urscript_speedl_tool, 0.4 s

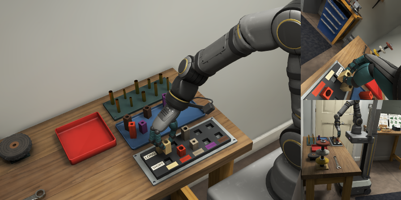R -22 755 670, 2 100 2, -87 3 -48, 14, tips 13 25 104, 21 51 106, 6 52 105. Base. Camera 1673, -6 67 74, 100 8 0

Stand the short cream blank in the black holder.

speedl(in_tool([0.003, 0.001, 0.048, 0.00, 0.00, -0.01]), a=5)
rq_move(254)
set_thumb([0.000, 0.000, 0.000])
set_index([0.000, 0.000, 0.000])
set_middle([0.000, 0.000, 0.000])
set_base([0.000, 0.000, 0.000])
